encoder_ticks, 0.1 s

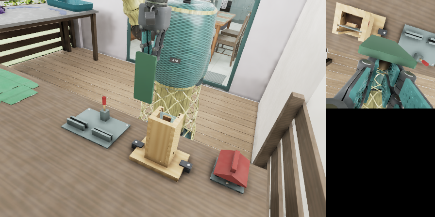R joints 151 18 42 100 -35 -71 61, 674 -41 1179, 0 -1 -100, -25 -97 1, 16. Torso joints 562. Camera 1294 88 1413, -82 -9 -56, -19 97 12
3761,2255,2530,3191,1654,1237,2741,16,562

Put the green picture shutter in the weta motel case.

3752,2209,2555,3146,1681,1225,2753,0,562
